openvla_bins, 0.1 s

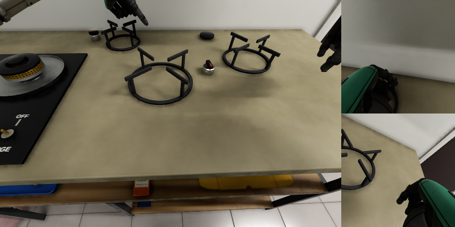R 355 -128 347, -1 63 78, 44 -69 57, 33, tips 15 14 124, 15 79 125, 6 44 74, -10 40 66, -21 39 59. L -107 -326 508, 48 29 83, 52 66 -54, 51, tips 16 -2 124, 15 -92 125, 6 -44 74, -10 -41 66, -21 -39 59. Base. Camera 285, 1 -64 -77

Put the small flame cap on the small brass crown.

128 128 128 128 128 128 87 128 128 128 128 128 128 128 128 128 128 128 128 128 128 128 128 128 128 128 128 128 134 128 128 128 128 128 128 128 128 128 128 128 128 128 128 128 132 104 128
